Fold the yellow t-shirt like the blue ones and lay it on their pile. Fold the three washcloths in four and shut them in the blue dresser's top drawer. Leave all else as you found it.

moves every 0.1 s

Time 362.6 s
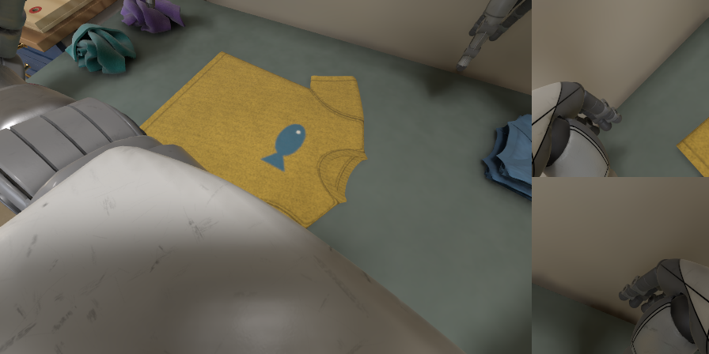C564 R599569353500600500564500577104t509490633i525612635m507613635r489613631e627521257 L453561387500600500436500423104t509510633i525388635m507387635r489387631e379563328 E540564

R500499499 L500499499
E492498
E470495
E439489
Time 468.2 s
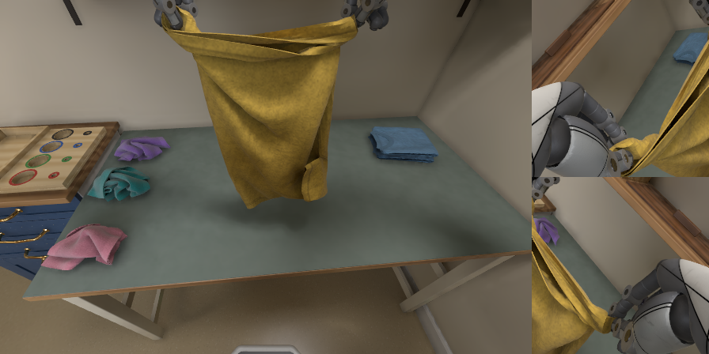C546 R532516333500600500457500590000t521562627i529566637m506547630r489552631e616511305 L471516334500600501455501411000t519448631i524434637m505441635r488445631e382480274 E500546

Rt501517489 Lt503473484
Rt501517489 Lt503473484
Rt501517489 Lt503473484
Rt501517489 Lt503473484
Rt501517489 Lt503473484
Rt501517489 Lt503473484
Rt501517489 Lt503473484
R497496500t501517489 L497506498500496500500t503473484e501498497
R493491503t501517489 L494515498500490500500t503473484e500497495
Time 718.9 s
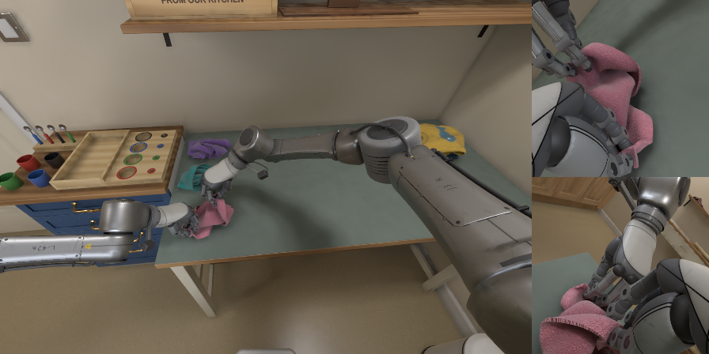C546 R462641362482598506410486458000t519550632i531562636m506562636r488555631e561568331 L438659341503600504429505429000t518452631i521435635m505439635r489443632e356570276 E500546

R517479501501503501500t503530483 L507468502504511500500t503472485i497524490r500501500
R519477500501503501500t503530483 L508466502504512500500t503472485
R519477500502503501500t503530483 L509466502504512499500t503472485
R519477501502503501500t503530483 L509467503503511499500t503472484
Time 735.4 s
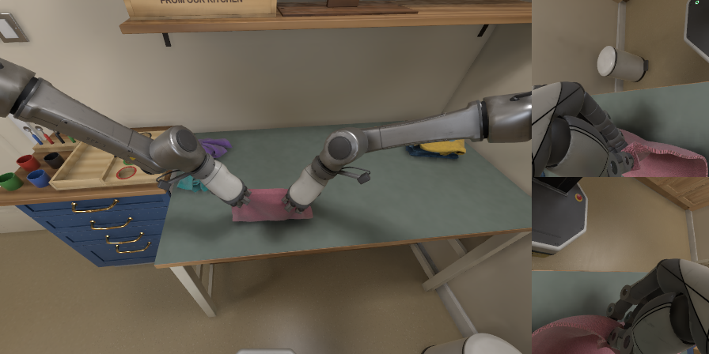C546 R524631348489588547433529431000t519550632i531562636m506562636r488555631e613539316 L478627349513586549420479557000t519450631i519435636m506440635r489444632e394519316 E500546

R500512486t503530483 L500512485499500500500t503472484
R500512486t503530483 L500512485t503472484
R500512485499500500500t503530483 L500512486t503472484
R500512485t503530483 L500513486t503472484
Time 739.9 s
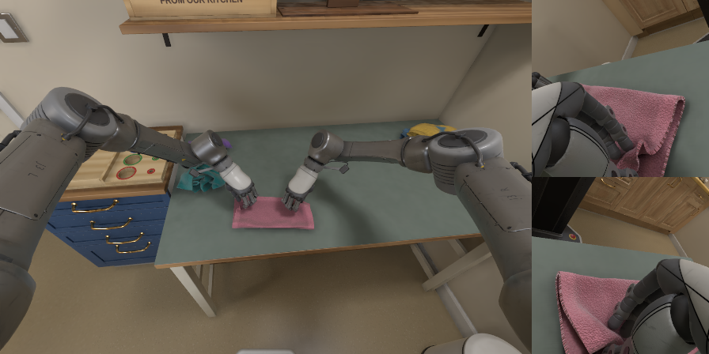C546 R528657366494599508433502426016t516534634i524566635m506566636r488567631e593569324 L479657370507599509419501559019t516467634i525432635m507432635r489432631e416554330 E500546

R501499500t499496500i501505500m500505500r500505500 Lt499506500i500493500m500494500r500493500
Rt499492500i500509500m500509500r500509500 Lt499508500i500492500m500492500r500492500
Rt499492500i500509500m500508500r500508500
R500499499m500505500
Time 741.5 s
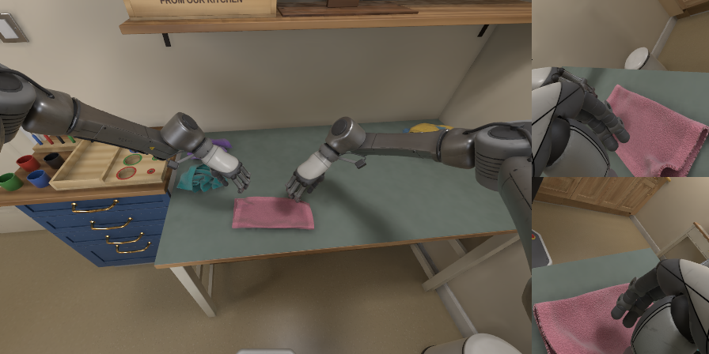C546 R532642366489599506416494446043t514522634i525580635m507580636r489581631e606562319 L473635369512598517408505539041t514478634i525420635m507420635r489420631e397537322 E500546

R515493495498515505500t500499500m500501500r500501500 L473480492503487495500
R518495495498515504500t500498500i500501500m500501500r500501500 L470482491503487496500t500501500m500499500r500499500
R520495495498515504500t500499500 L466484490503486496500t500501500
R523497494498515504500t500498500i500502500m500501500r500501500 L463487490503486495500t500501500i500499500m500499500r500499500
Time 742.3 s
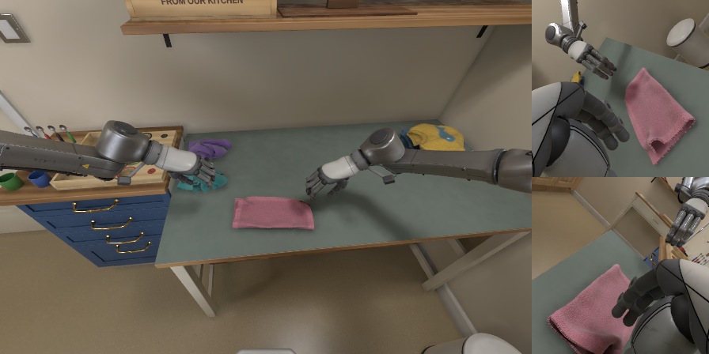C546 R546640363481598506403482481048t513519634i525583635m507582636r488583631e626562305 L449625364515595529401514507044t514479634i525419635m507419635r489418631e369534299 E500546

hold
hold
hold
R500498497 L500498497
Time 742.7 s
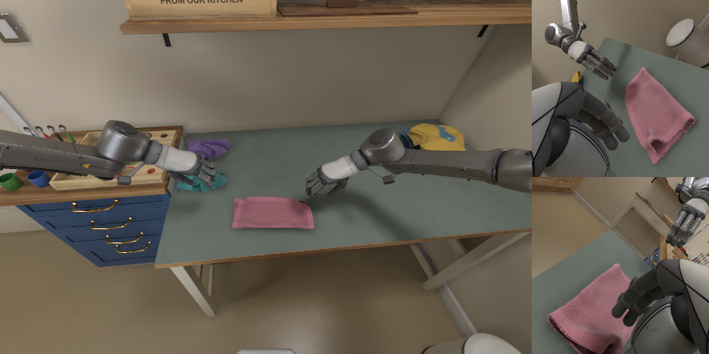C546 R546640363481598506403482481048t513519634i525583635m507582636r488583631e626562304 L449625363515595528401513507044t514479634i525419635m507419635r489418631e369534299 E500546

R500498497 L501498497
hold
hold
R494501500501499498500t500501500m500499500r500499500 L508506501499505503500
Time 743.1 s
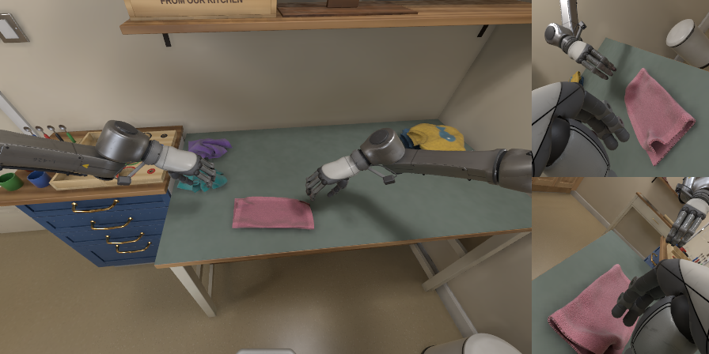C546 R546640363481598506403483481048t513519634i525583635m507582636r488583631e626562304 L449625363515595528401513508044t514479634i525419635m507419635r489418631e369534298 E500546

R489503501501498496500t500503500i500499500e488495512 L517512502498510506500
R487505502501498494500t500508499i500496499m500497499 L522515503498512507500
R488505502501498494500t500501500i500499500m500499500 L521514503498512507500
R488504501502497494500t500498500 L521514502498512508500
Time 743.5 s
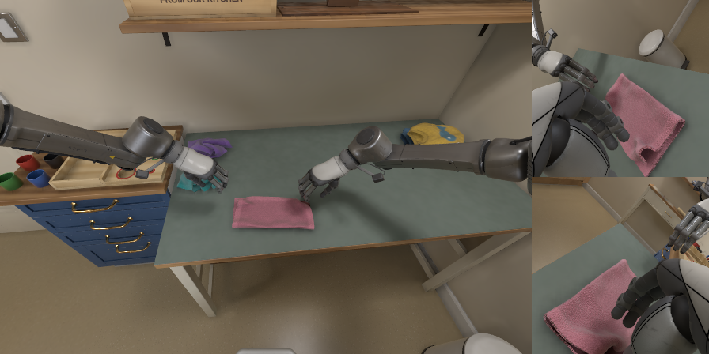C546 R541642364489599507403491478042t514523634i525581635m507580635r489582631e621559309 L458631364510597523403504525044t514479634i525419635m507419635r489418631e380533309 E500546

R487504501502497494500m500501500 L521513502498512508500
R487505500501498494500 L521514502498512507500
R487504501501498494500 L521514502498512507500
R488504501501497493500 L521515502498512508500
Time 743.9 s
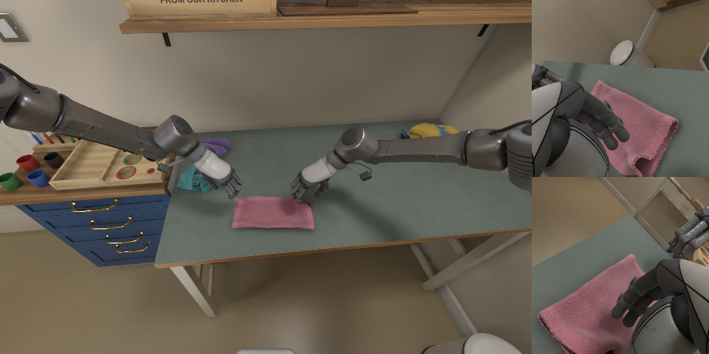C546 R535644365498600509403500474045t514520634i525581635m507581635r489582631e614557314 L467638366503598519410494542044t514479634i525419635m507419635r489418631e395533320 E500546

R487504501502497494500 L521514503499512508500
R487504501502498494500 L521514502499512507500
R488505500501498494500 L521514502498512507500e538517517
R487504501501498494500 L521514502498512508500e537522515
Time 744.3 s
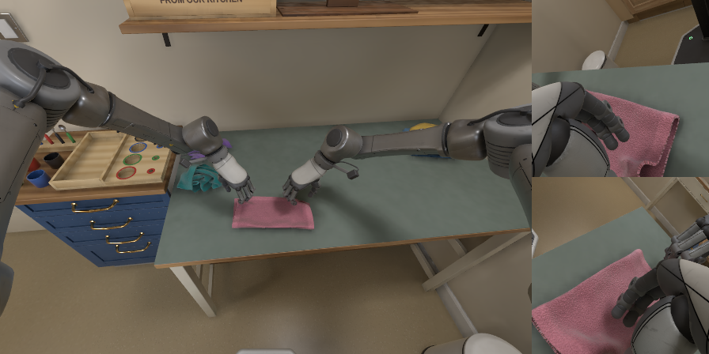C546 R531646365505599510405508471045t514520634i525581635m507581635r489582631e607554319 L474644367496599517418487556044t514479634i525419635m507419635r489418631e410537328 E500546

R488506501501498494500 L519515502498511507500e535521512
R493508501501498496500 L512514501499507504500e524521508
R499512500 L503514500
R501514498 L499514500
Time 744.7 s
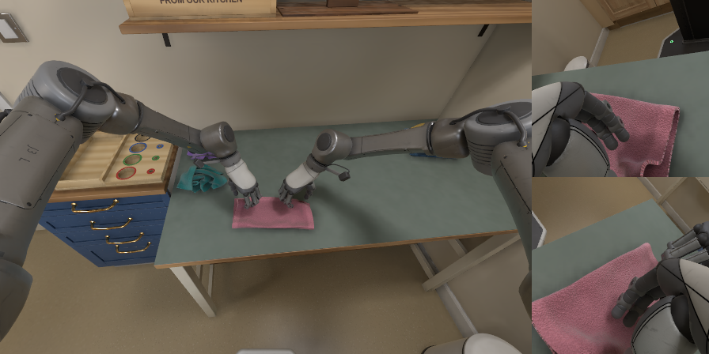C546 R528652366511599511406514469045t514520634i525581635m507581635r489582631e601555322 L479651368491598515426483565044t514479634i525419635m507419635r489418631e420544331 E500546

R501514499 L499514500
R501513500 L499515500
R501513500 L498513502
R505508501 L496508503
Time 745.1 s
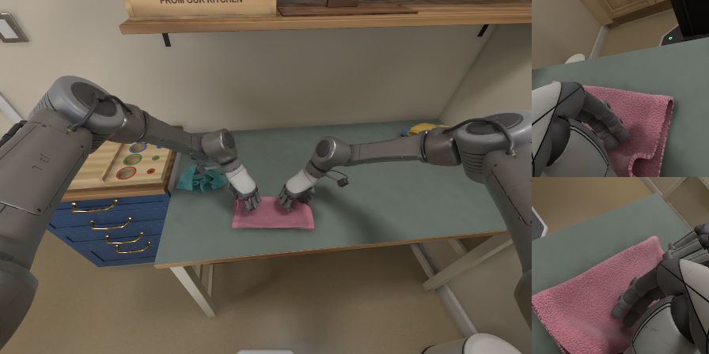C546 R529658366511599511406514469045t514520634i525581635m507581635r489582631e600560322 L479658369491598515426483565044t514479634i525419635m507419635r489418631e421550331 E500546

R509502502 L494502506
R511499503 L492499506
R511499503 L492499507
R511499503 L492500507
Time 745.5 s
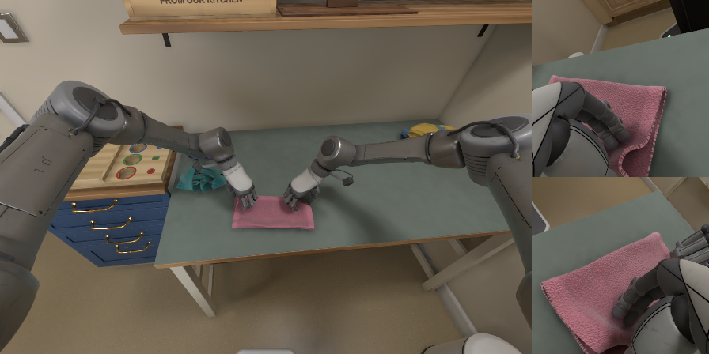C546 R534658368511599512406514469045t514520634i525582635m507581635r489582631e602561321 L476658372492598515426483565044t514479634i525419635m507419635r489418631e420552331 E500546

R511500503 L492500507
R511500503i500499500 L492500507
R511499503 L492499507
R512499504 L492499507
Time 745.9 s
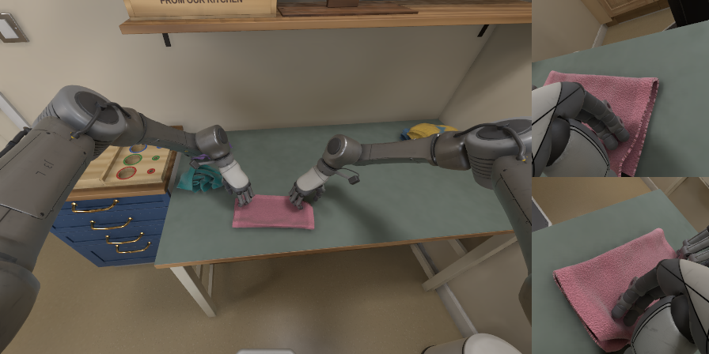C546 R539658370511599512406514469046t514520634i525582635m507582635r489582631e604561320 L472658376492598515426483565044t514479634i525418635m507419635r489418631e420554331 E500546

R513499504 L491499508i500501500
R512499503 L491499508e501511499
R512499502i500499500m500498500 L491499508e500514499
R512499503 L491500508
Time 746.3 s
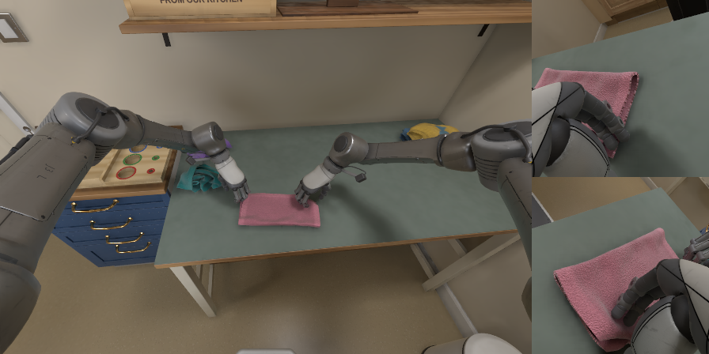C546 R544658372511599512406514469045t514520634i525581635m507582635r489582631e606562319 L468658380492598515426483565044t514479634i525419635m507419635r489418631e419556330 E500546

R512499503 L491499508
R512499503 L491499508
R512498502 L491497508
R510490499 L491490506
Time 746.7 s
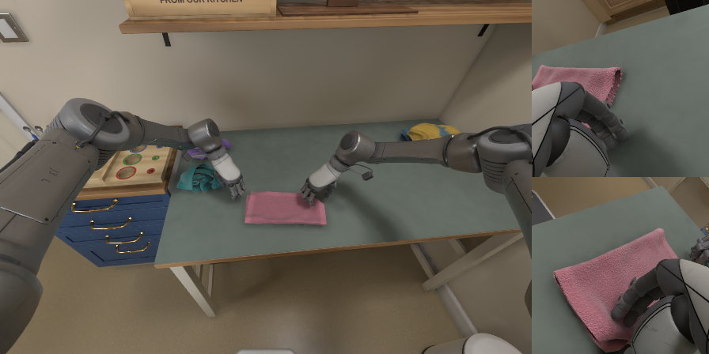C546 R549657373511599511406514469045t514520634i525581635m507581635r489582631e608562318 L465657383492598515426484565044t514479634i525419635m507419635r489418631e419559330 E500546

R508481495 L491480504
R507476492 L491475503
R507478491 L492477502
R504486495m500501500 L495485501
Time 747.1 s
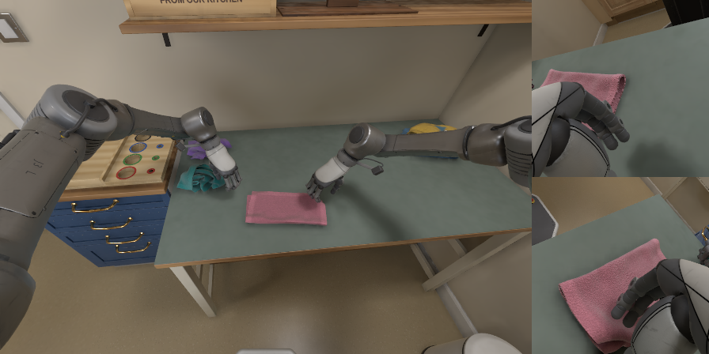C546 R552648371511599512406514469044t514520634i525581635m507581635r489582631e613555315 L462648386491598516426483565044t514479634i525419635m507419635r489418631e417553330 E500546

R501494498 L498495500
hold
hold
hold
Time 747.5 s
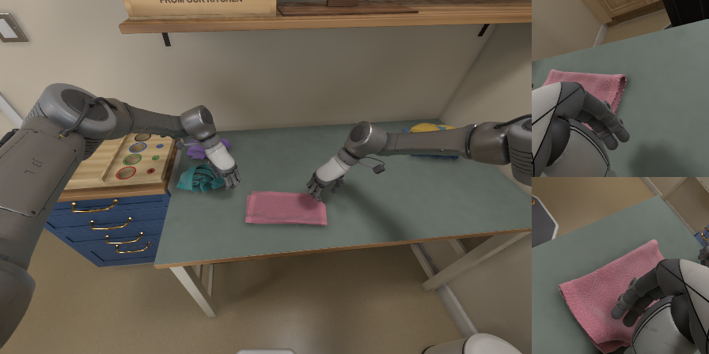C546 R552648370511599512406514469045t514520634i525581635m507582635r489582631e614554315 L461648386491598515426483565044t514479634i525419635m507419635r489418631e416553330 E500546

hold
hold
L499499499
hold
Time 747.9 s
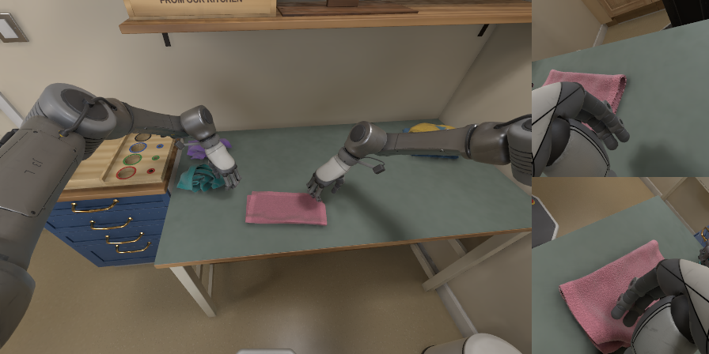C546 R552648370511599512406514469045t514520634i525581635m507582635r489582631e614554315 L461648386491598516426483565044t514479634i525419635m507419635r489418631e416553330 E500546

hold
L499499498
hold
R502497499501501501500r500498500 L495491495501497498500
R505492499501502502500t500506500i500496500m500498500 L487476490502490493500
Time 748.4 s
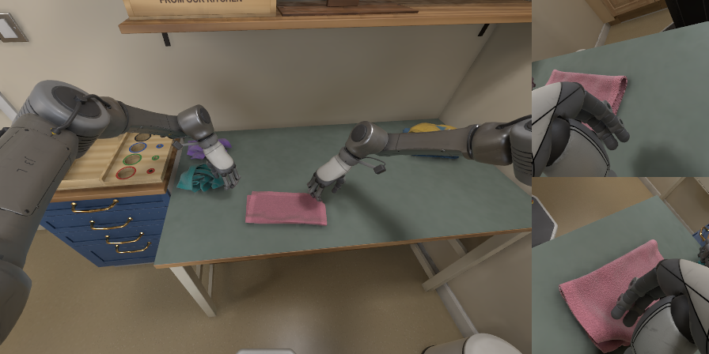C546 R553647370510599512406513470045t514520634i525580635m507581635r489581631e614554314 L460646384493598516423484562044t514479634i525419635m507419635r489418631e414551329 E500546

R506487498501502503500t500501500i500499500 L479465486502486489500
R507485498501503503500t500504500i500498500 L476462484502485488500
R507487499501503504500t500498500i500501500 L476465483502485488500
R508488500501502504500i500501500 L476468483502485488500
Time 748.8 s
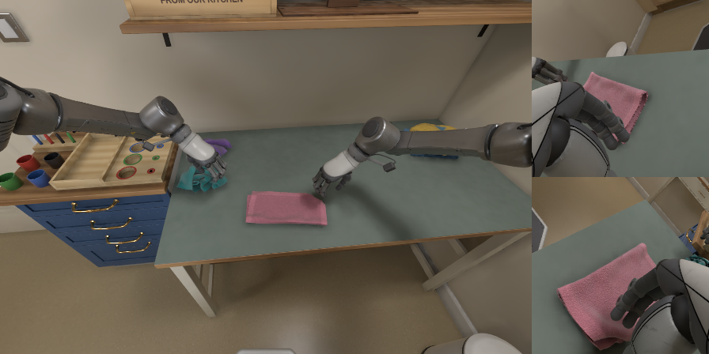C546 R556642370505599513404508474040t514523634i525579635m507580635r489580631e619553311 L451631379505598520410496543044t514479634i525419635m507419635r489418631e392540319 E500546

R508489500502502504500 L476473483502484487500
R508489499502503503500 L475479482502485487500
R506490498501503503500 L474485481502485488500
R506490499501502503500 L473492480502484489500
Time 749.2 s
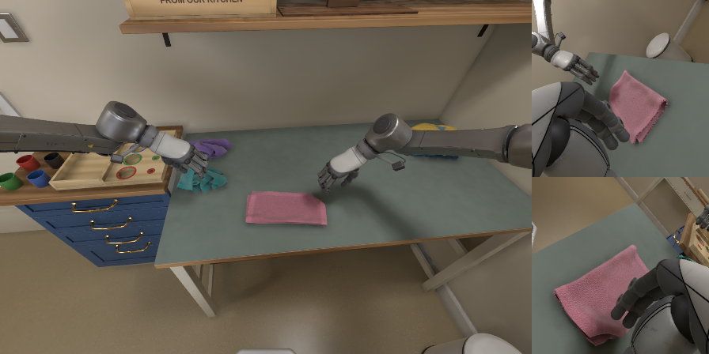C546 R559638371501599515403504477042t514521634i525580635m507580635r489580631e624552307 L441622372517595526403512521044t514479634i525419635m507419635r489418631e372538303 E500546

R507491499501502503500 L472497478502484490500
R508490499501502503500 L471500476502483491500e470506459
R507490499501502503500 L470501474501483492500e472504456
R507490499501502502500 L469502471501483492500
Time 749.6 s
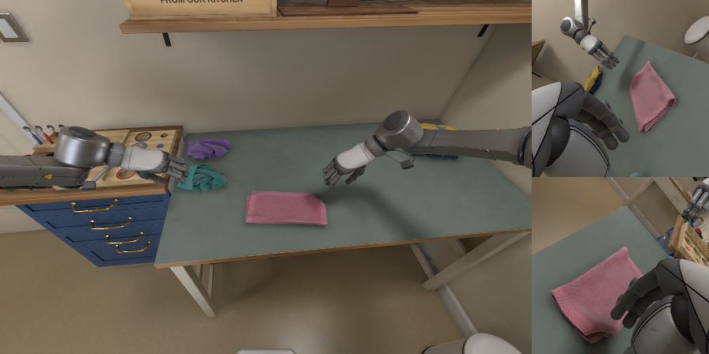C546 R562634371497599517402501480042t514521634i525580635m507580635r489580631e627551304 L428622362522592533403524497044t514479634i525419635m507419635r489418631e358540284 E500546

R507491498502502502500 L469502469501483492500
R507491499502502502500 L467503468501482492500
R508492499501502503500 L466504468502482492500
R507492499501502503500 L466504468502483493500
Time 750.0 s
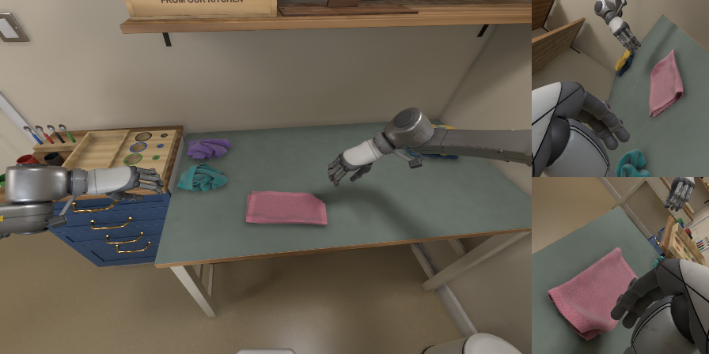C546 R565630371494598519401497483042t514521634i525580635m507580635r489580631e631550301 L414623349523589540411536472044t514479634i525419635m507419635r489418631e348542260 E500546

R507492498501502502500 L466505469501483493500
R507492499502502502500 L466506470501482492500e495488460
R506493499502502503500 L467506471501482492500e499482470
R506493499501502503500 L467506474501482493500e502481481
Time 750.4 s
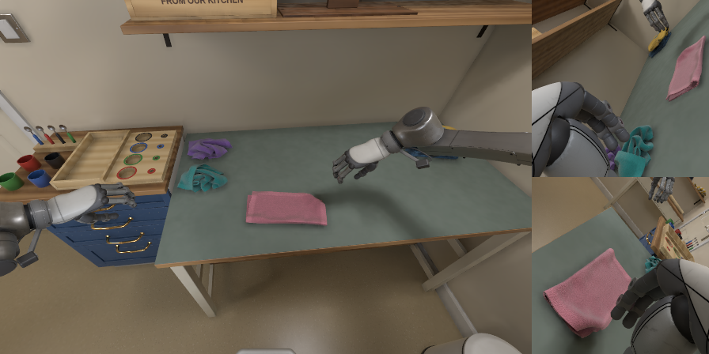C546 R567627371491597521401494486042t514521634i525580635m507580635r489580631e634549298 L399626338522585547425546452044t514479634i525419635m507419635r489418631e346537243 E500546

R506494499501502502500 L467507480501482493500
R506494499502502502500 L467507484502482493500
R505495499502502502500 L467508489502482493500
R504495499501502502500 L468508493502482493500
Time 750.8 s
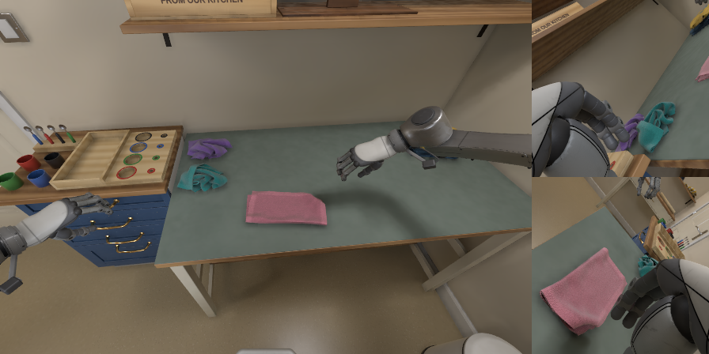C546 R569625371489597524401492489042t514521634i525580635m507580635r489580631e636549295 L385629332518582554446554436044t514479634i525419635m507419635r489418631e347531239 E500546

R503496499501502502500 L469509497505483493500
R503497499501501502500 L471511501509484494500
R503497498501501501500 L472515503512485495500
R503497499501501501500 L472518505513486495500
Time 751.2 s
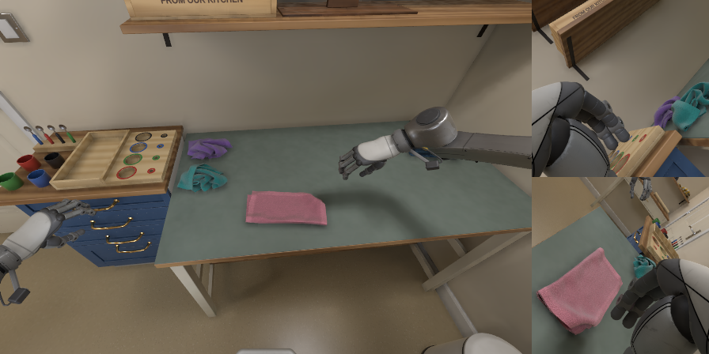C546 R570624371488596525401490491042t514521634i525580635m507580635r489580631e637549293 L373634333511573568466567434044t514479634i525419635m507419635r489418631e345538239 E500546

R503497499501501501500 L472522506513486495500
R503497499501501501500 L473525507513486495500
R503497499501501501500 L473527509513486495500
R503497499501501501500 L474529512513485495500
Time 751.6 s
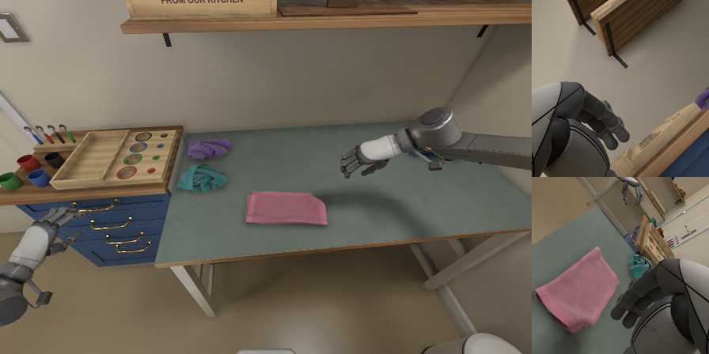C546 R571623371487595526401488492042t514521634i525580635m507580635r489580631e638549291 L360644338502558581484580443044t514479634i525419635m507419635r489418631e344557239 E500546

R503498498502501501500 L475531514513485495500
R502498498 L475533517513486495500e513563511
R502498499501500501500 L476533520514486495500e519564515
R501498500501501501500 L477534523513485495500
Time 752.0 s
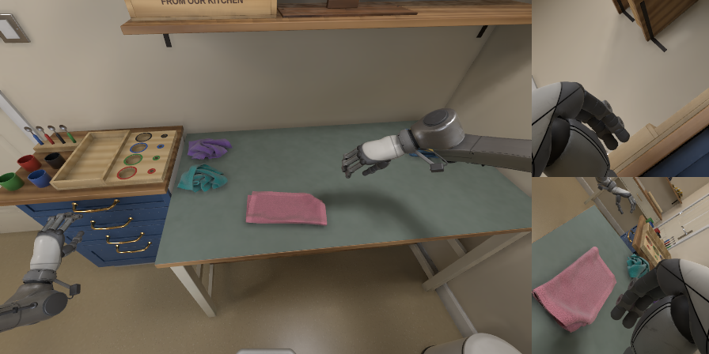C546 R572622371486595528401487493042t514521634i525580635m507580635r489580631e639549290 L348658345488542590501590457044t514479634i525419635m507419635r489418631e349583242 E500546

R501500499501501501500 L483527519510488496500
L494513510
L501502503
hold
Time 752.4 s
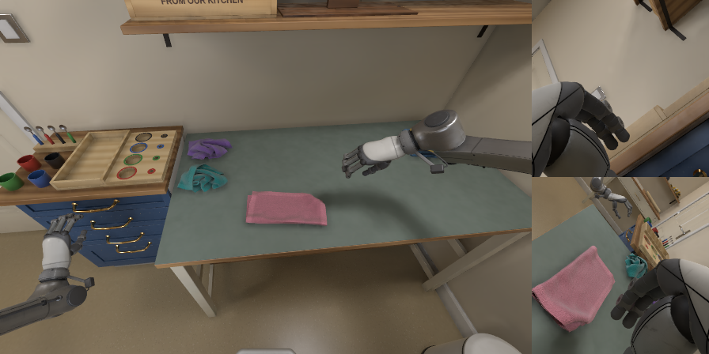C546 R572623371485595529401487493042t514521634i525580635m507580635r489580631e640550289 L344663349482537591507593464044t514479634i525419635m507419635r489418631e355596246 E500546

hold
hold
hold
R501500500 L502499501
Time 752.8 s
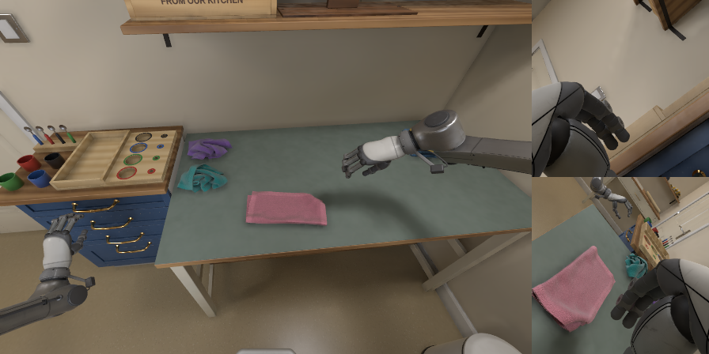C546 R572623371485595529401487493042t514521634i525580635m507580635r489580631e640550289 L345663349482537591507593463044t514479634i525419635m507419635r489418631e355596246 E500546

R501500500 L502499502
hold
hold
hold
R500502499e498502502 L501501499e501504502
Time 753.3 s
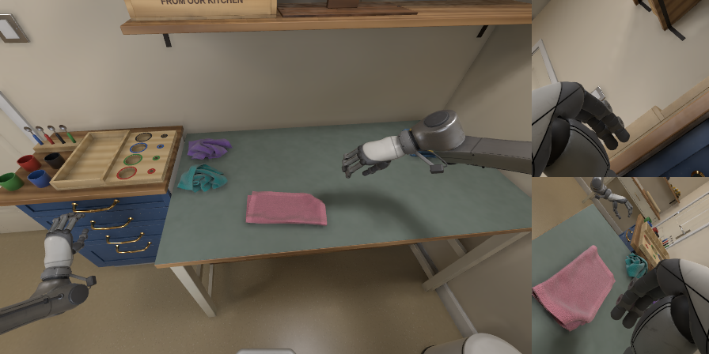C546 R572623371485595529401487493042t514521634i525580635m507580635r489580631e640550289 L345663350482537591507593463044t514479634i525419635m507419635r489418631e355596246 E500546

R500508499e498508503 L501508499e501510502
R500516499e498517502 L501516499e501519502
R501522500e499522502 L500522499e502524502
R501522500e499523502 L500522499e502525502
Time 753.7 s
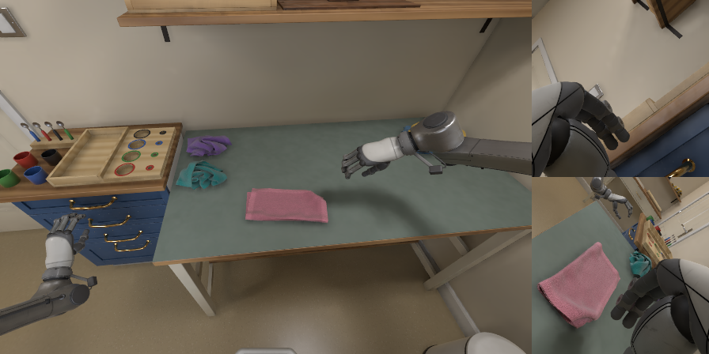C546 R572624371485595529401487493042t514521634i525580635m507580635r489580631e639550290 L345664350482537591507593463044t514479634i525419635m507419635r489418631e356597247 E500546

R500519499e499521501 L500519499e501522501
R500512498e500517501 L500512499e498515500
Le497506501
L500499499
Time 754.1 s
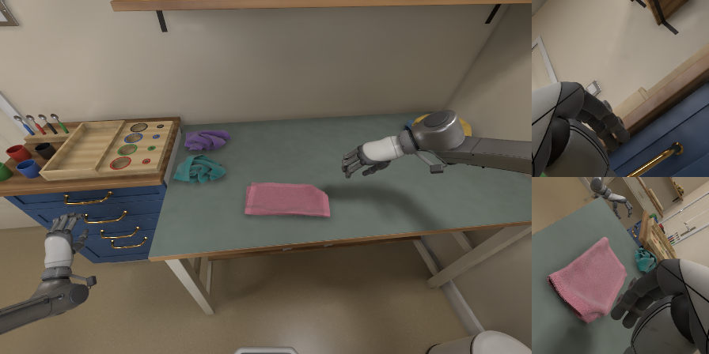C546 R572623371485595529401487493042t514521634i525580635m507580635r489580631e640549289 L345663350482537591507593463044t514479634i525419635m507419635r489418631e355596246 E500546

hold
hold
hold
L497499507501499500500t500498500i500503500m500503500r500503500
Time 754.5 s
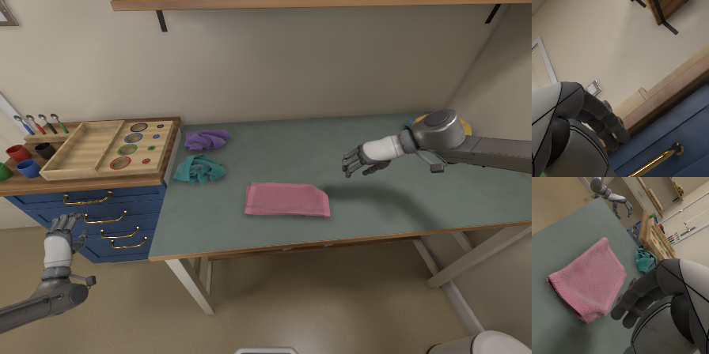C546 R572622371485595529401487493042t514521634i525580635m507580635r489580631e639550289 L345663350482537591507593464044t514479634i525419635m507419635r489418631e355596246 E500546

L493499515502498500500t500497500i500502500m500501500r500504500
L491499519502498500500t501484498i499508499m500505499r500504500
L490499520502498500500t500498500i500502500m500503500
L490499519502498500500t500495499i500504499m500503499
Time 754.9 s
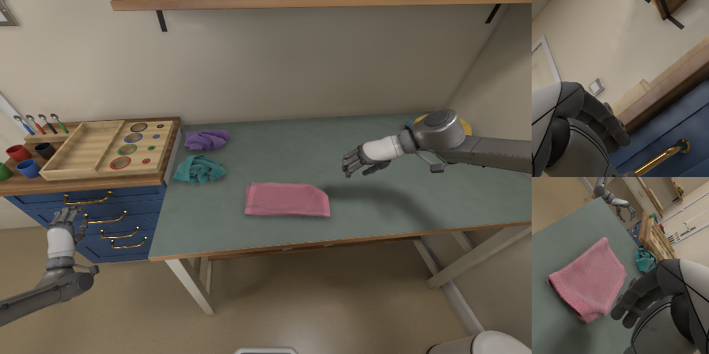C546 R572622371485595529401487493042t514521634i525580635m507580635r489580631e639550289 L341663358480535592508594466029t515470633i524425635m507423635r489423631e358600251 E500546

L491498519502498500500t499506501i501498500m500500501
L491499518501498500500
L492499517501498500500i500498501
L495499510t500501500
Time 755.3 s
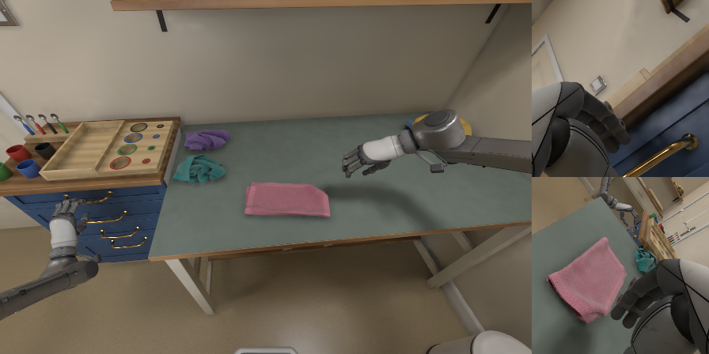C546 R572622371485595529401487493042t514521634i525580635m507580635r489580631e639549289 L337663367477532592509595469036t514475634i525423635m507423636r489423631e363604257 E500546

L499499503
Lm500500499
hold
hold
hold
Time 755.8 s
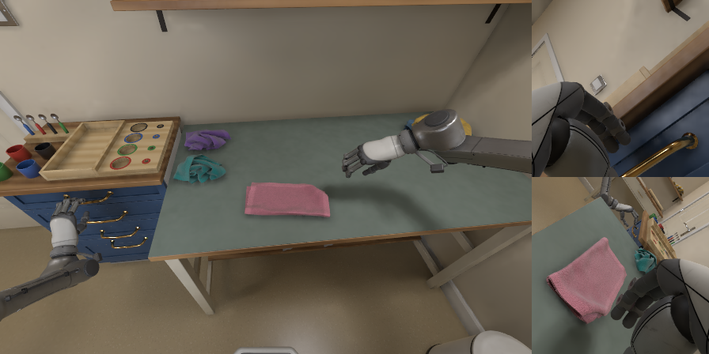C546 R572622371485595529401487493042t514521634i525580635m507580635r489580631e639549289 L337663367477533592509595469035t514475634i525423636m507423635r489423631e363604258 E500546

L499499499
hold
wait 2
L500499500
L500500502
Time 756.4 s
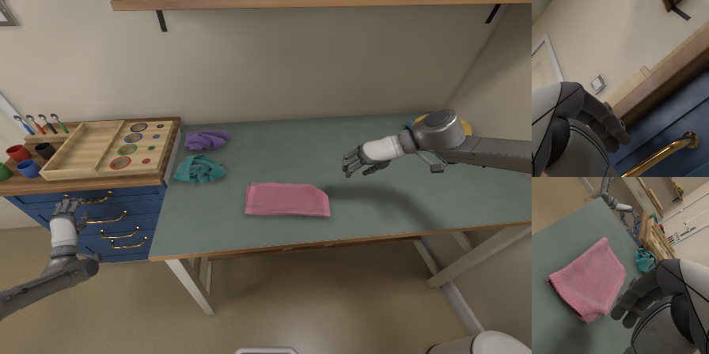C546 R572622371485595529401487493042t514521634i525580635m507580635r489580631e639549289 L336663367477533592509595469036t514475634i525423636m507423635r489423631e363605258 E500546

L499500504
L499500505
L500500505
L500501504
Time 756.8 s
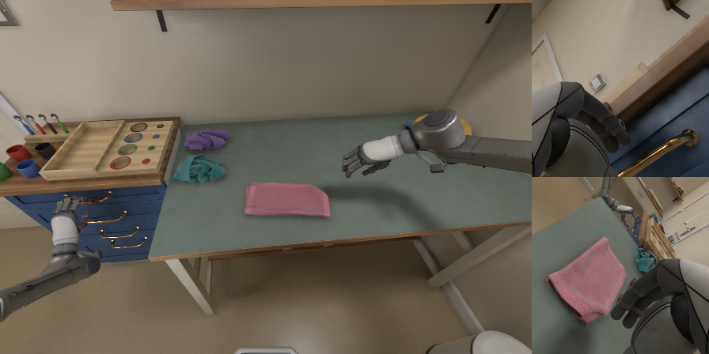C546 R572622371485595529401487493042t514521634i525580635m507580635r489580631e639549289 L336663369477532592509595469036t514475634i525423636m507423635r489423631e365606260 E500546

L499501504
L499500504500500501500
L499500505
L499501505
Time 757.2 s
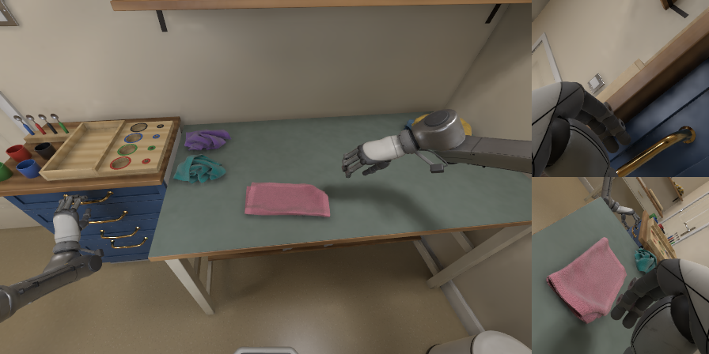C546 R572622371485595529401487493042t514521634i525580635m507580635r489580631e639549289 L335664371477532592508595469036t514475634i525423636m507423635r489423631e367607263 E500546

L499501504
L499501504
L499500504
L499500505
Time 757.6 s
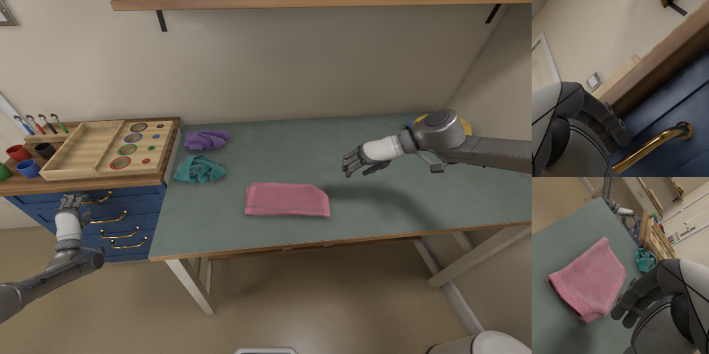C546 R572622371485595529401487493042t514521634i525580635m507580635r489580631e639549289 L335665374477532592508595469036t514475634i525423636m507423635r489423631e369609265 E500546

L499500505
L500501504
L500500503
L500499501
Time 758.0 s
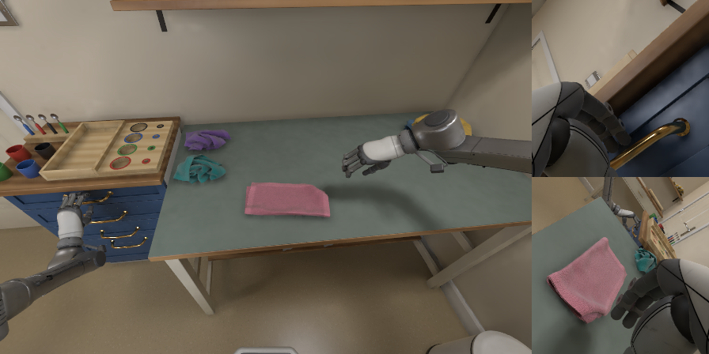C546 R572622371485595529401487493042t514521634i525580635m507580635r489580631e639549289 L334666376477532592508595469036t514475634i525423636m507423635r489423631e371610268 E500546

hold
hold
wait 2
L501499501t500499500i500503499m500501500r500502500
L501499502t501496500i500505499m500504500r500505500
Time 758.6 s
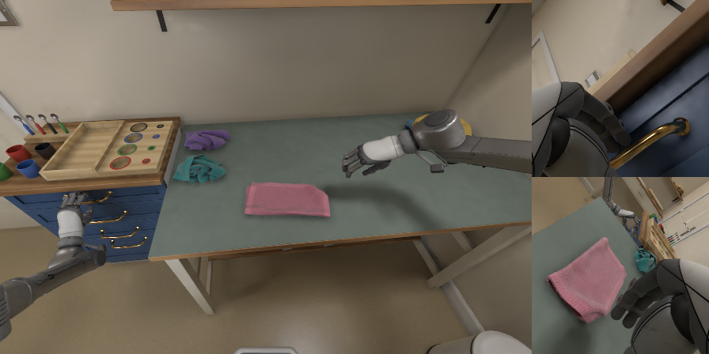C546 R572622371485595529401487493042t514521634i525580635m507580635r489580631e639549289 L334666376477532592508595469034t514475634i525425635m507424635r489424631e372611268 E500546

L501499502i500505500r500505500
Lt501496500m500504500r500505500
Lt501497500i500503500m500504500
Lt500492499i500504499m500502500
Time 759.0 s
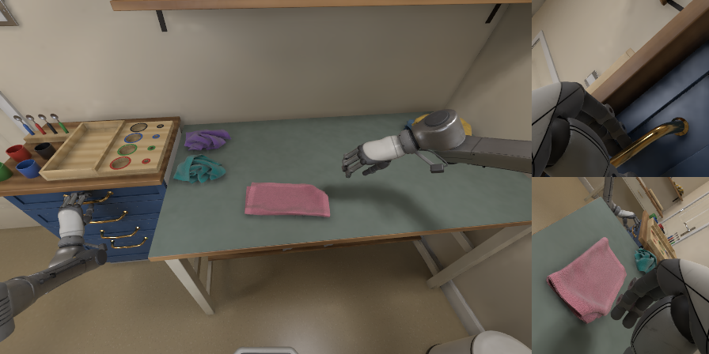C546 R572622371485595529401487493042t514521634i525580635m507580635r489580631e639549289 L334666377477532592508595469024t515470634i525430635m507429635r489430631e372611269 E500546

Lt500501500i500501500
Lt500498500i500501500m500501500
Lt501487496i499507498m500505499
L500498499t500501500i500500501m500501500r500502500
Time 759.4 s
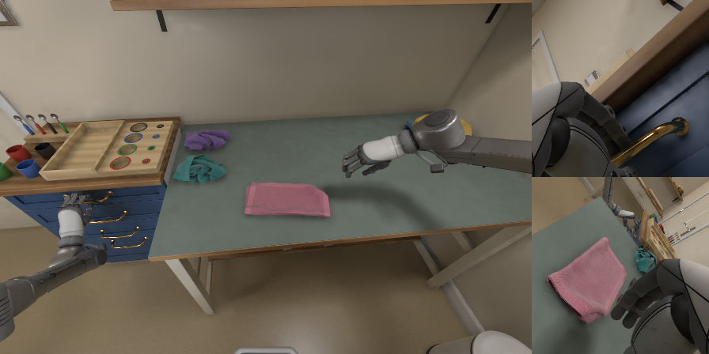C546 R572622371485595529401487493042t514521634i525580635m507580635r489580631e639549289 L334666377477532592508595469011t517461632i524435634m507432634r489430631e372611269 E500546

Lt500501501i500501501m500503501r500503500
Lt499500500i500499500m500501500
Lt501482494i499510496m499505498
Lt500502501i500501500m500501500r500501500
